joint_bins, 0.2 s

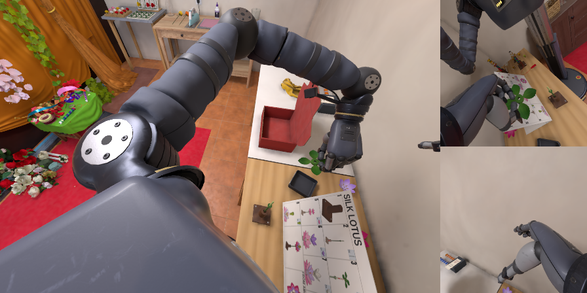R joints 55 22 -47 128 -5 -104 95, 573 -87 578, 71 33 -62, 66 -64 41, 96, tips 15 -12 123, 21 106 124, 4 106 125, -13 107 122, -28 104 102. L joints 100 26 -111 83 -37 76 81, 471 58 397, -4 -6 -100, 78 62 -7, 0, tips 17 -36 106, 18 -57 108, 6 -43 68, -10 -41 60, -21 -41 55. Torso joints 917. Base. Head 52 55. Camera 101 57 817, 35 45 -82, 79 -61 0

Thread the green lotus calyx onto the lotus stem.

128 128 128 128 128 128 128 255 128 128 128 128 128 128 128 128 128 128 128 128 128 128 128 128 128 128 128 128 128 128 1 128 128 128 128 128 128 128 128 128 128 128 128 128 128 128 128 146 128 128 128 128
